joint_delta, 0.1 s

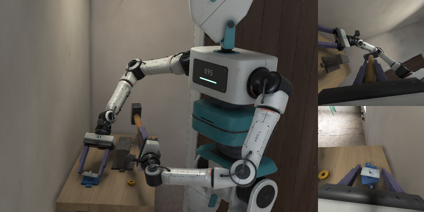R joints 59 67 -99 95 -75 12 -38, 511 -277 784, 52 48 -71, 68 -74 0, 81. L joints 29 13 -54 74 -40 66 -25, 348 -148 973, -31 -92 25, -12 30 95, 25. Torso joints 395. Base. Camera 1114 1181 1533, -52 -81 -28, -85 53 4

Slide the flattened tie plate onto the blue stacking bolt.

R501501497502495497505500 L489485510480521521480475 B500500500
